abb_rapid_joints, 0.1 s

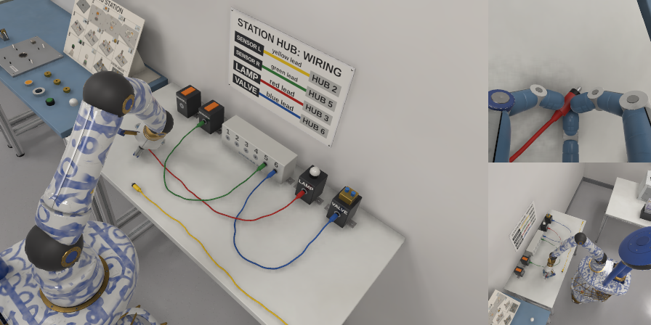R joints -8 35 14 113 -121 -28 125, 481 294 23, 9 59 -81, 91 28 30, 10, tips 0 -15 132, 9 5 130, -11 8 132. Torso joints 537. Base. Camera -17 -563 970, 53 43 -73, 68 -73 6
MoveAbsJ [-8.4,34.8,14.4,112.9,-120.9,-27.7,124.6], vmax, fine, tool0;
g_MoveTo 10.2;
Set_thumb [0.0,-15.3,132.2];
Set_index [8.7,4.9,130.5];
Set_middle [-11.5,8.2,132.3];
Set_torso [537.3];
Set_base [0.0,0.0,0.0];

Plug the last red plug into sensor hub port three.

MoveAbsJ [-9.3,33.1,13.3,112.8,-122.1,-29.2,126.7], vmax, fine, tool0;
g_MoveTo 0.0;
Set_thumb [0.0,-8.8,128.7];
Set_index [6.4,3.5,129.8];
Set_middle [-3.4,0.2,125.9];
